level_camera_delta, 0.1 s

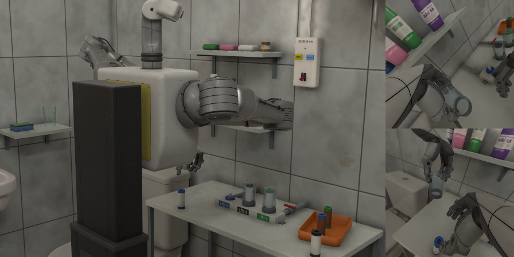R -28 512 1817, -28 93 25, 61 -3 79, 61, tips 12 12 134, 25 89 136, 7 90 136, -11 90 131. L -28 454 1965, 0 100 0, -91 0 -41, 44, tips 14 -21 134, 25 -80 135, 6 -80 136, -11 -74 132. Base. Camera 1458, 0 19 98, 100 -1 0

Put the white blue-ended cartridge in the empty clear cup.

R489538506501498500501t500500500i500500500m500500500 L500500500500500500485t498481496i499512498m500508498r500499500 B500500500
